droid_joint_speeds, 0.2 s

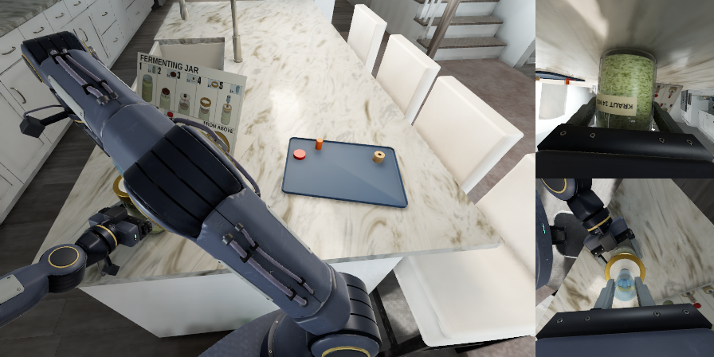R joints -51 54 -53 49 20 96 90, 535 0 228, 0 0 -100, 97 23 0, 35. L joints 37 54 56 116 -3 -12 -68, 534 1 81, 57 -75 -34, 79 61 0, 94. Torso joints 521. Base. Head -34 48. Camera 39 -43 618, 55 -37 -75, -56 -83 0

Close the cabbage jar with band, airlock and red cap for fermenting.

[-0.01, -0.01, -0.01, 0.05, 0.01, -0.04, 0.02, 0.55, 0.00, 0.00, 0.00, 0.00, 0.00, 0.00, 0.00, 0.23, 0.001, 0.000, 0.000, 0.00, 0.00, 0.00]
